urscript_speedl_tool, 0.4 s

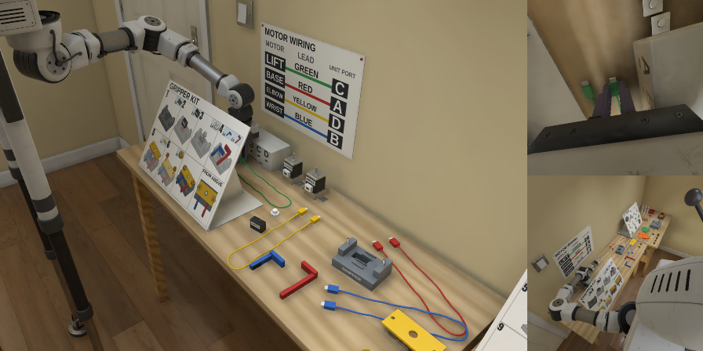R -76 746 1227, -3 100 5, 81 0 59, 15. Base. Camera 766, 0 55 83, 100 0 0

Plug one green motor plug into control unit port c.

speedl(in_tool([-0.017, 0.007, -0.075, -0.02, -0.10, 0.55]), a=5)
rq_move(254)
set_base([0.000, 0.000, 0.000])
